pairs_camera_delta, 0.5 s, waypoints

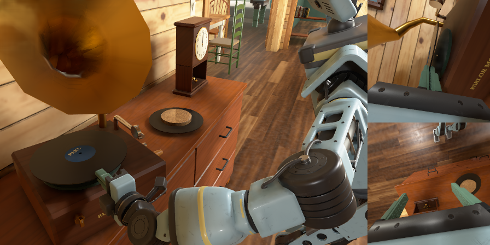R 332 -446 1257, -3 88 48, -45 42 -79, 110. L -200 130 685, -66 -37 65, -2 88 48, 3. Camera 629, 2 -88 -48

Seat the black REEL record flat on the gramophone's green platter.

R: position x=+0 y=+0 z=+0 | L: position x=-7 y=+13 z=+24 rotation rx=+0.1 ry=-0.2 rz=+0.4 grip=-2
